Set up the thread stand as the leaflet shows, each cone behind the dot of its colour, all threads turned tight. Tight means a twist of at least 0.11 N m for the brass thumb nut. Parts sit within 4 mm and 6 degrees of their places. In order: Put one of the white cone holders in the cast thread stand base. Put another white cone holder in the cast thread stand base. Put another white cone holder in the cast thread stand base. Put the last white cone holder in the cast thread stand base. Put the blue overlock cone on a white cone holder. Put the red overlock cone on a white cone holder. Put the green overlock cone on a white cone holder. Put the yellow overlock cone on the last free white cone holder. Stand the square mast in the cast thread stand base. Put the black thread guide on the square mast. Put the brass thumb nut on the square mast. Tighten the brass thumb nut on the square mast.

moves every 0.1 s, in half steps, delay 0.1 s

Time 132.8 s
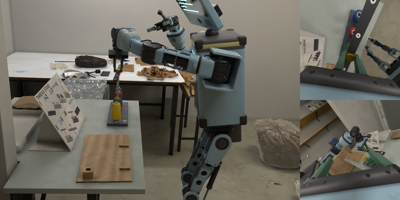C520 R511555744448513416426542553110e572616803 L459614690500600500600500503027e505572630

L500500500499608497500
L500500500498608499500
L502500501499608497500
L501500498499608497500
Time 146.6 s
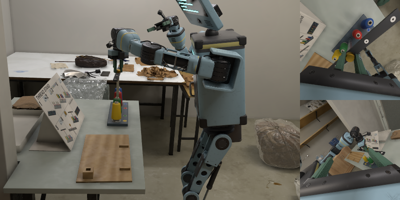C520 R511555744448513416426542553110e572616803 L459615690500600500588500548027e505573629

L500500500498602499500
L500500500498602499500
L501500498498602499500
L501500498499602497500
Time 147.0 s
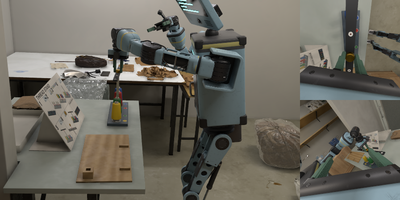C520 R511555744448513416426542553110e572616803 L459615690500600500596500472027e505573630

L501500498499602497500
L500500500499602497500
L501500498499602497500
L503500499498602499500
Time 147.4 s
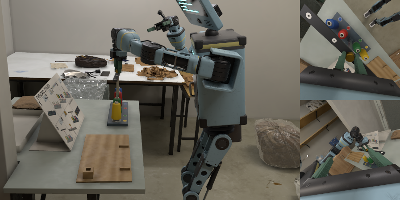C520 R511555744448513416426542553110e572616803 L459615690500600500549500413027e505573629

L503500499498596499500
L501500498496560499500
L500500500498522499500
L500500500498506499500
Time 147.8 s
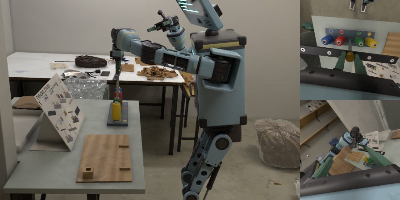C520 R511555744448513416426542553110e572616803 L459615690500600500489500401027e505573629

hold
hold
L501500498500494500500
L501500498500486500500
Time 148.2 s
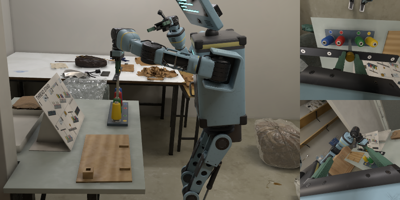C520 R511555744448513416426542553110e572616803 L459615690500600500487500401027e505573630

hold
L500500500498496499500
hold
hold
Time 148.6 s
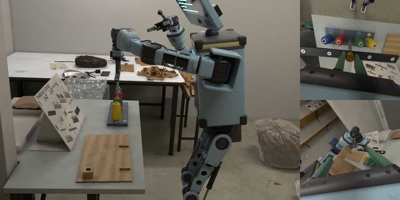C520 R511555744448513416426542553110e572616803 L459615690500600500493500400027e505573630

L500500500500500500518
hold
hold
hold
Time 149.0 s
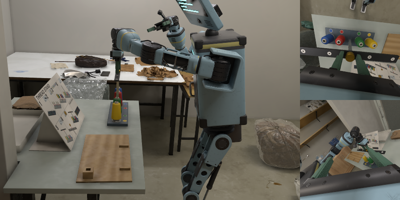C520 R511555744448513416426542553110e572616803 L459615690500600500494500400045e505573630

hold
hold
L501480498
L503458499
L508450494503500505500
